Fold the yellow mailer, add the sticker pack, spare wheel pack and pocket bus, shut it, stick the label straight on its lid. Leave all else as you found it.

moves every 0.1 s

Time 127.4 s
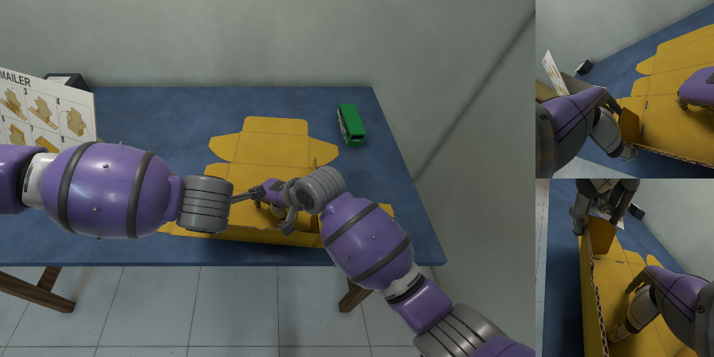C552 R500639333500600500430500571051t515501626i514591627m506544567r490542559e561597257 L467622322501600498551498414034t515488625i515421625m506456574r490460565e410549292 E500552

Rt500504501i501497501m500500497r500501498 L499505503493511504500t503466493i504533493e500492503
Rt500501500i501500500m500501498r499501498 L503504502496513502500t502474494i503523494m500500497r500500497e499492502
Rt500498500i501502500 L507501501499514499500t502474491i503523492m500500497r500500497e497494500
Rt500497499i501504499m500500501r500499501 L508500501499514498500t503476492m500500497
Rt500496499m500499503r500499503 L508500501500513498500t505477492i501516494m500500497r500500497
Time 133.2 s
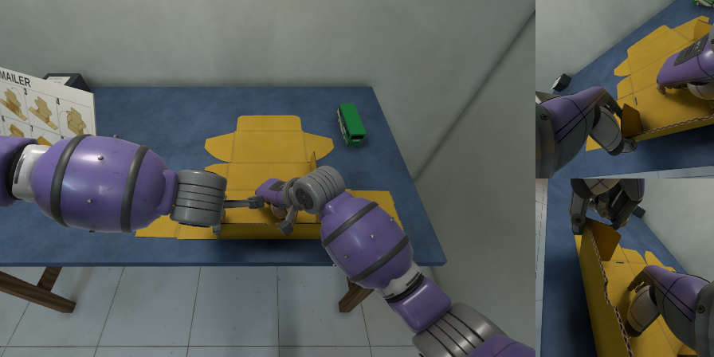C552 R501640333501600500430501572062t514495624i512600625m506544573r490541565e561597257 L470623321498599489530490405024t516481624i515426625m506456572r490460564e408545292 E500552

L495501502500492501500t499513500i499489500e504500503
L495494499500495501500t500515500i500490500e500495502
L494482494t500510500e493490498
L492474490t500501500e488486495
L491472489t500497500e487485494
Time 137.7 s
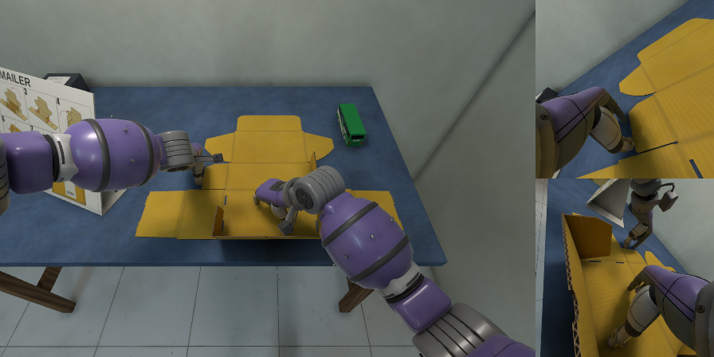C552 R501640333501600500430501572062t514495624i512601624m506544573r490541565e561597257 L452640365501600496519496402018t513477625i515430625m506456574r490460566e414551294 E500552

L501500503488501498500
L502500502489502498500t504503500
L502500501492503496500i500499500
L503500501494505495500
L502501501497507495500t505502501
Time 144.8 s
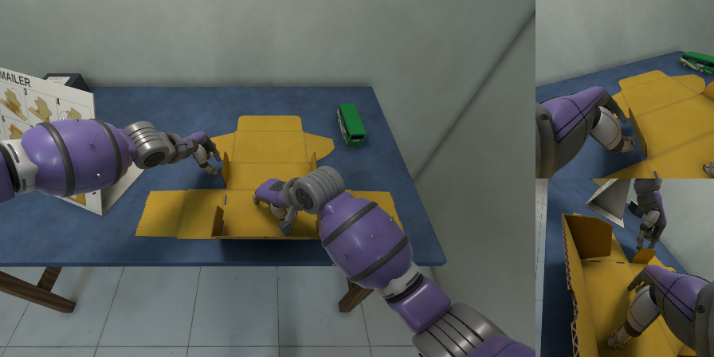C552 R501640333501600500430501572063t514495624i512601624m506544573r490541565e561597257 L463627365542591500499500400018t515477624i515430626m506456574r490460566e404550287 E500552

L484466500
L483470497499501502500
L478479490500503508500
L472493480501506514500
L469499476501507517500
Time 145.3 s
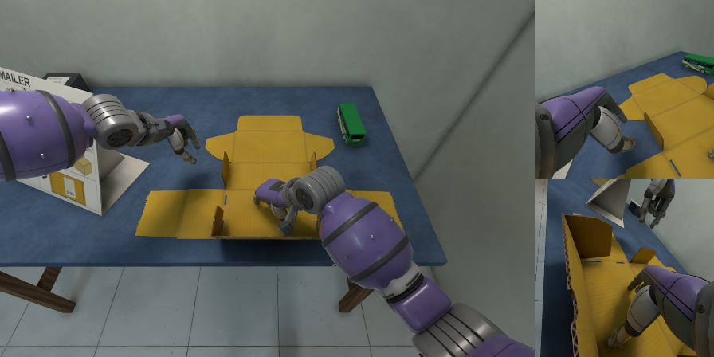C552 R501640333501600500430501572063t514495624i512601624m506544573r490541565e561597257 L454613362534594500496501400018t515477624i515430626m506457574r490460566e394540281 E500552

L468499475501507518500
L470499476501507517500e485487484
L469501475501507517500
L468510474500502512500
L466521472499497506500
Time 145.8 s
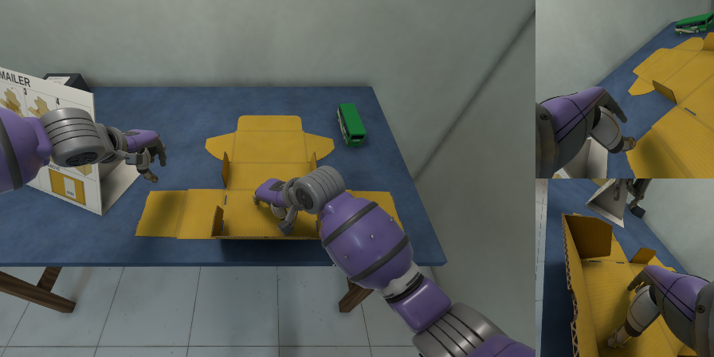C552 R501640333501600500430501572063t514495624i512601624m506544573r490541565e561597257 L433614346501600501484501401018t515477624i515430626m506457574r490460566e384535270 E500552

L465526471499494502500
L466528471500492500500
L465530471500491500500
L467528472499492500500
L480517483
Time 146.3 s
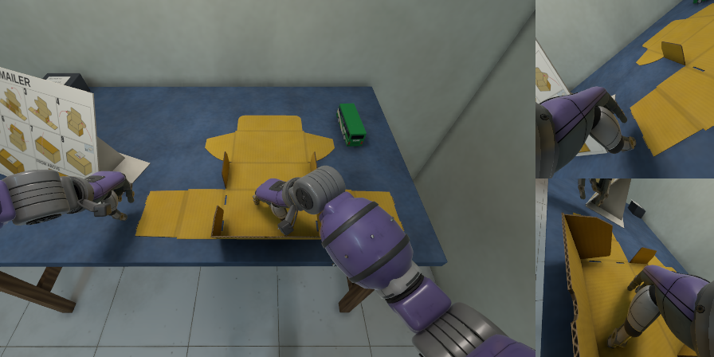C552 R501640333501600500430501572063t514495624i512601624m506544573r490541565e561597257 L415629330500600500498500400018t515477624i515430626m506457574r490460566e377539255 E500552

L494506495500499500500
hold
hold
L499507500500505500500
L499513500500509500500
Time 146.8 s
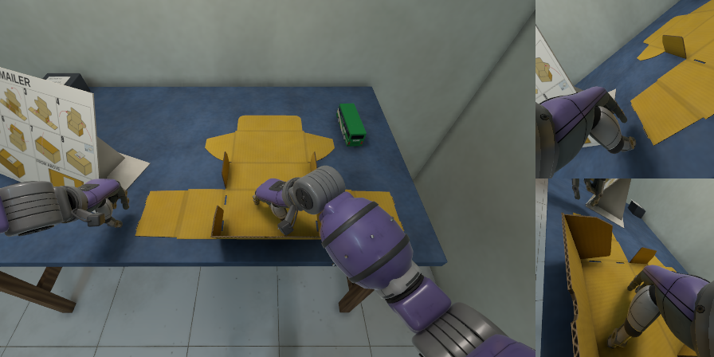C552 R501640333501600500430501572063t514495624i512601624m506544573r490541565e561597257 L413631328500600500496500400018t515477624i515430626m506457574r490460566e377539254 E500552

L501516500499507500500
L503516501499505500500
L504516501499503500500
L504515501499503500500
L504509501499503500500
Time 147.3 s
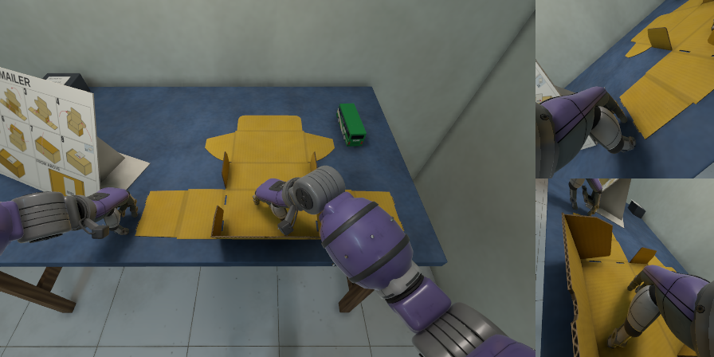C552 R501640333501600500430501572063t514495624i512601624m506544573r490541565e561597257 L415639328500600499486499401018t515477624i515430626m506457574r490460566e379543257 E500552

L505504501500503500500
L507503500500504500500e502499505
L507503500499504500500
L505503500i500499500
hold
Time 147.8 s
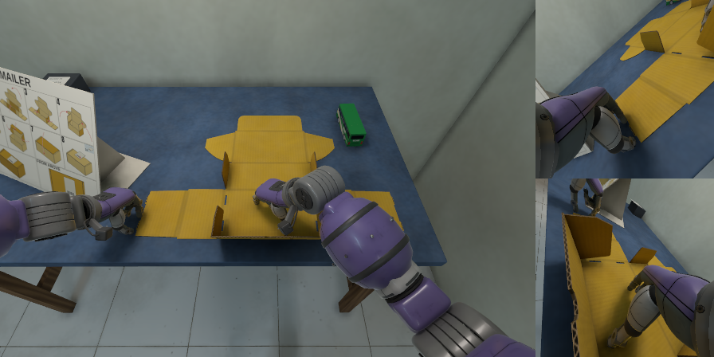C552 R501640333501600500430501572063t514495624i512601624m506544573r490541565e561597257 L417640328499600499481499402018t515477624i515431625m506457574r490460566e380543259 E500552

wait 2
L502503500
L503503500500501499500
L503502499505501498500
L503501498510500498500
L503501498511500498500i501498500
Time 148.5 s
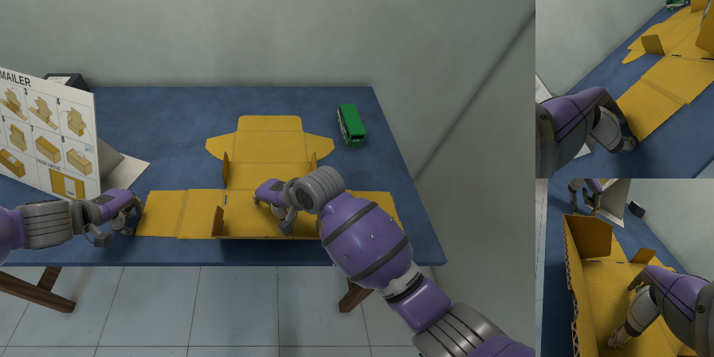C552 R501640333501600500430501572063t514495624i512601624m506544573r490541565e561597257 L417639328500600507481507402018t515477624i514430625m506457574r490460566e379545256 E500552

L503501498511499497500
L503501499509497496500t500499500
L504502500506494496500
L504502501503489495500
L504502501501485494500t503500501i501500501
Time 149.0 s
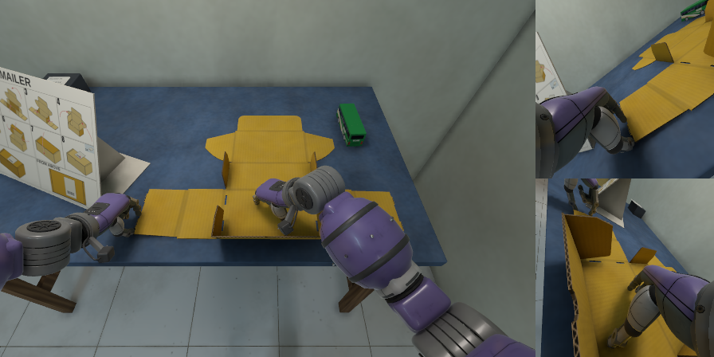C552 R501640333501600500430501572063t514495624i512601624m506544573r490541565e561597257 L418639328504598520493520402017t513475624i515430625m506456574r490460566e378549250 E500552

L502502501499485492500
L499502501497487490500
L499502502495492489500t505501501i499501500
L500501502494497488500t506502500
L501499502495501488500t507502500i499501499
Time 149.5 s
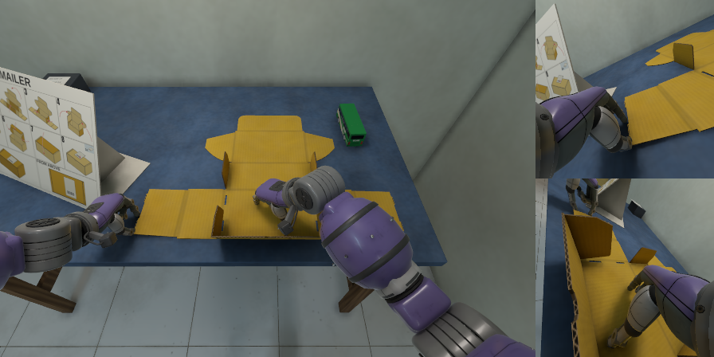C552 R501640333501600500430501572063t514495624i512601624m506544573r490541565e561597257 L417639328518597514514512402017t512475624i515430626m506456574r490460566e378549249 E500552

L503497502497504488500t508502500
L504495502497506488500
L505493502496507489500t509502500
L507486501496507492500t509503501
L507480499496507497500t509503501
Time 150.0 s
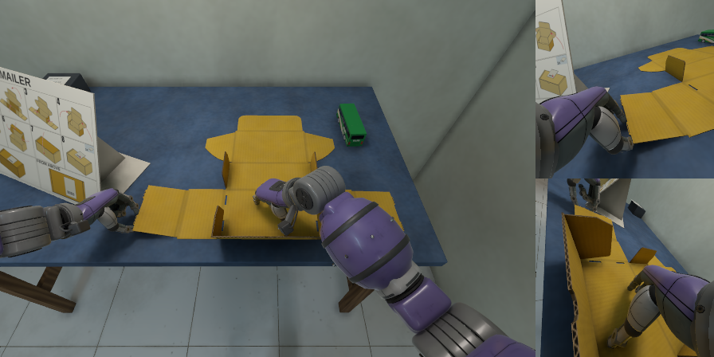C552 R501640333501600500430501572063t514495624i512601624m506544573r490541565e561597257 L418636328535593506506504400017t513475624i515430625m506456574r490460566e377543251 E500552

L507475498496506500500t508502501
L510472499497503502500
L515471499499501503500t501500500
L520470500499500503500t499500500
L524471501499500503500t498499500
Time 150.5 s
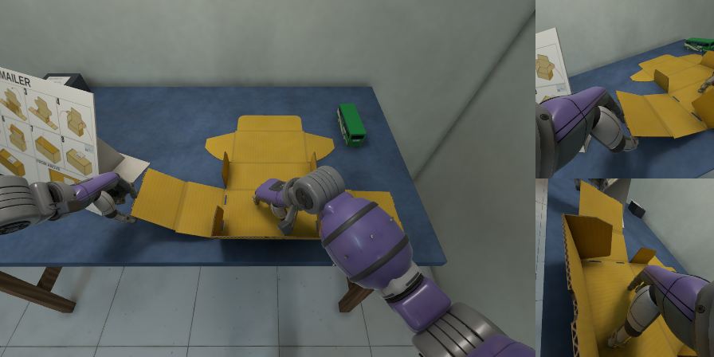C552 R501640333501600500430501572063t514495624i512601624m506544573r490541565e561597257 L426619326534594500500500400020t520478625i515430625m506456574r490460566e375532252 E500552

L526474502500500504500t497499500
L528477502500500505500t497498500
L530479501500500505500t497498500
L532480501500500506500
L534481501500500507500i500500501
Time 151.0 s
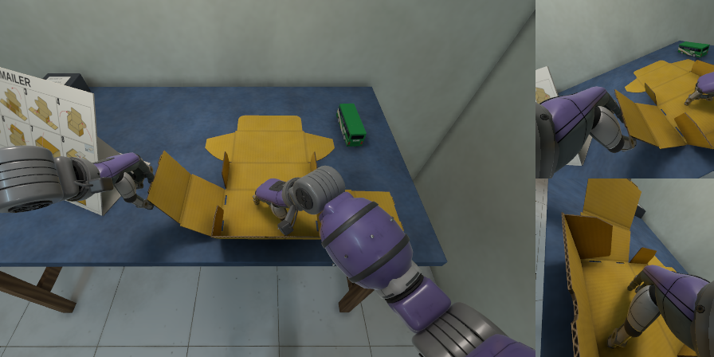C552 R501640333501600500430501572063t514495624i512601624m506544573r490541565e561597257 L441606326524597500500501400018t516476625i515430625m506456574r490460566e377530257 E500552

L527486502499500506500
L500501502499501500500
L474516501500501494500
L462524500500500492500
L462526500500500492500
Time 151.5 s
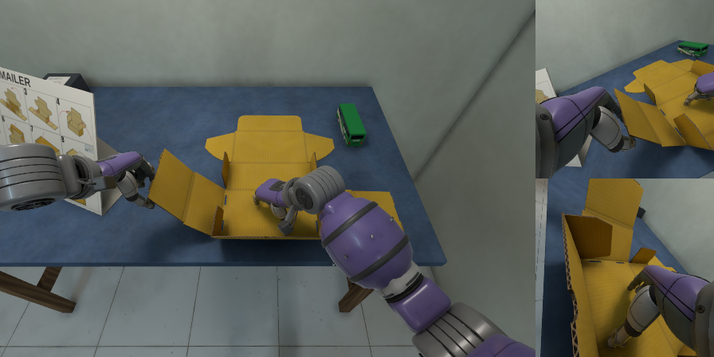C552 R501640333501600500430501572063t514495624i512601624m506544573r490541565e561597257 L438609326526596500500500400018t516476625i515430626m506457574r490460566e376531255 E500552

L466528501500500493500i500501499
L468531501500500495500
L471533501500500496500
L475531501500500496500
L478521501
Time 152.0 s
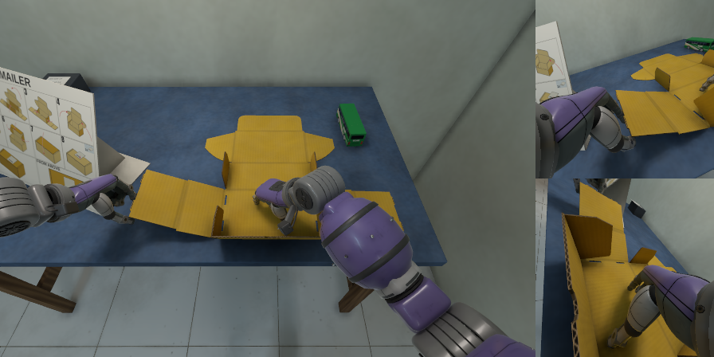C552 R501640333501600500430501572063t514495624i512601624m506544573r490541565e561597257 L422625326536593500499500400017t516476625i515431625m506456574r490460566e376534252 E500552

L482509501
L484504501
L485503501
L491502502
hold
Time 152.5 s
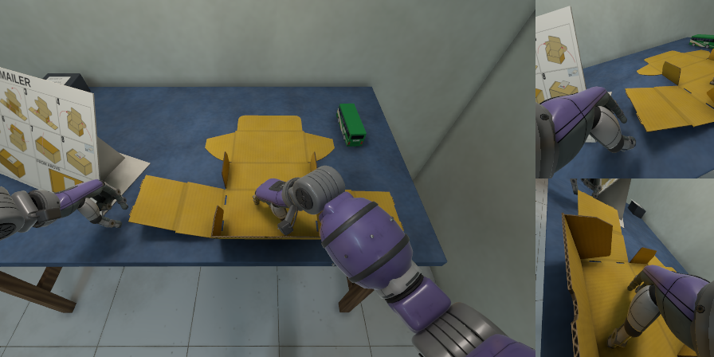C552 R501640333501600500430501572063t514495624i512601624m506544573r490541565e561597257 L414627326537593500499500400017t516476625i515431625m506456574r490460566e376531254 E500552

hold
L499498500
L499485501t499503499i500496500
L499472502e496485488
L503469503500501502500e494493481
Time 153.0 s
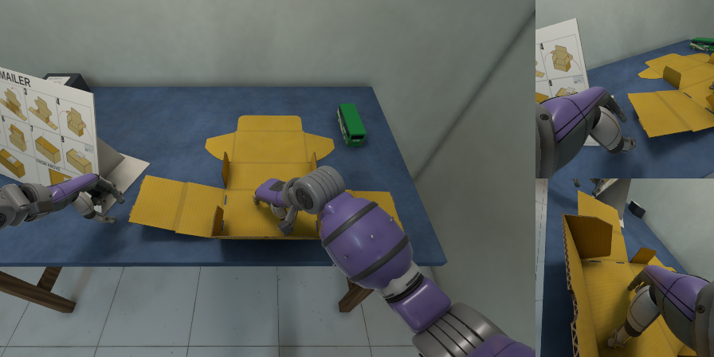C552 R501640333501600500430501572063t514495624i512601624m506544573r490541565e561597257 L414623327536593500500501400020t515477624i515428625m506456574r490460566e375527252 E500552

L511482506500506506500e499500496
L516491513502510511500e503501510
L519496516503512513500e505503516
L518497515503511513500
L518497515503511513500
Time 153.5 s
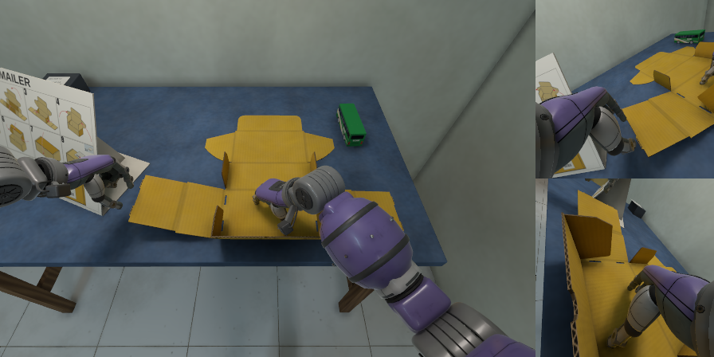C552 R501640333501600500430501572063t514495624i512601624m506544573r490541565e561597257 L421615332518598500483503402022t515479624i515427625m506456574r490460566e376528255 E500552

L518497515503511513500e508503520
L519498515503511513500
L518498515503511513500
L518497515503512514500
L515498513502510512500
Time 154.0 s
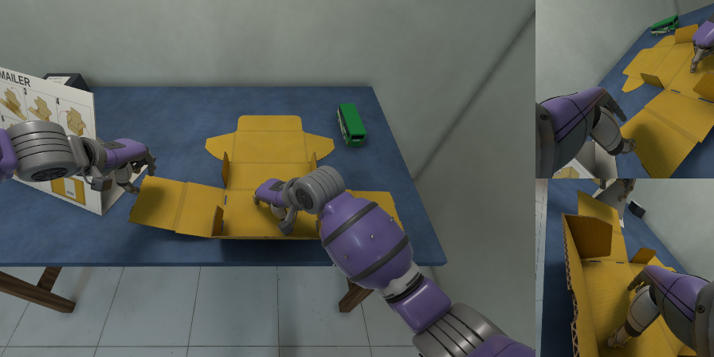C552 R501640333501600500430501572063t514495624i512601624m506544573r490541565e561597257 L429613339495600504464502407022t515479624i515427625m506456574r490460566e382528267 E500552

L509499508501505506500
hold
L499501500500500500500
hold
L500495502
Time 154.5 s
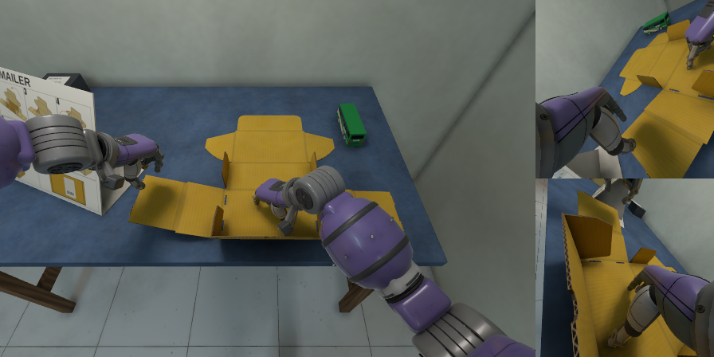C552 R501640333501600500430501572063t514495624i512601624m506544573r490541565e561597257 L432613342487599506457500410022t515479624i515427625m506456574r490460566e384527270 E500552

L504476506
L509464510500502500500
L515477513500507502500
L519495517500511504500
L522509520500514506500e519503526
